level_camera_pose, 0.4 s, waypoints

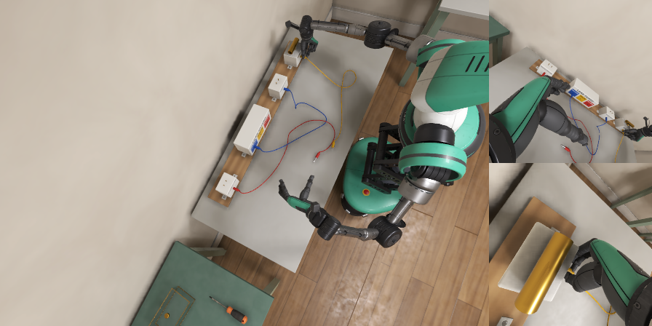R 65 1341 1020, -23 85 -46, 49 52 70, 6, tips 13 39 123, 23 61 125, 5 59 125, -10 43 56, -22 42 51. L -12 1041 243, 4 36 93, 97 -25 5, 96, tips 15 12 123, 21 -106 124, 4 -106 125, -13 -107 122, -28 -104 102. Base. Camera 1402, -19 94 29, 98 20 0
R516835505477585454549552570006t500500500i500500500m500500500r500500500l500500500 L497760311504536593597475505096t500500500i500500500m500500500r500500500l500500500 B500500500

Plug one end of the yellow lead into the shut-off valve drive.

R516835505476585454548552571000t503512496i499490497m501491496l501500500 L496761311504536593597475505096
